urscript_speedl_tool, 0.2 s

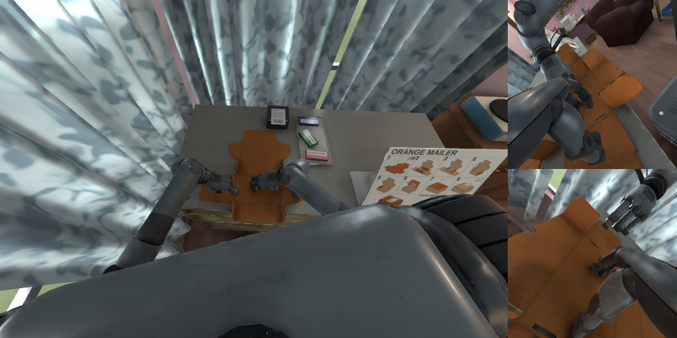R 50 733 287, -4 100 8, -100 -4 3, 94, tips 16 -12 122, 28 99 126, 6 99 124, -17 101 121. L -117 700 257, 11 99 0, -99 11 4, 25, tips 17 -18 108, 27 -75 109, 6 -44 75, -13 -40 67. Base. Head -14 62. Camera 1529, 0 88 47, 100 0 0

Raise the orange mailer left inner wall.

speedl(in_tool([0.000, 0.000, 0.000, 0.00, 0.00, 0.00]), a=5) # right
rq_move(12) # right
set_thumb([0.000, 0.000, 0.000]) # right
set_index([0.000, 0.000, 0.000]) # right
set_middle([0.000, 0.000, 0.000]) # right
set_ring([0.000, 0.000, 0.000]) # right
speedl(in_tool([-0.081, 0.220, 0.027, 0.00, 0.00, 0.00]), a=5) # left
rq_move(188) # left
set_thumb([0.000, 0.000, 0.000]) # left
set_index([0.000, 0.000, 0.000]) # left
set_middle([0.000, 0.000, 0.000]) # left
set_ring([0.000, 0.000, 0.000]) # left
set_base([0.000, 0.000, 0.00])
set_head([0.00, 0.00])
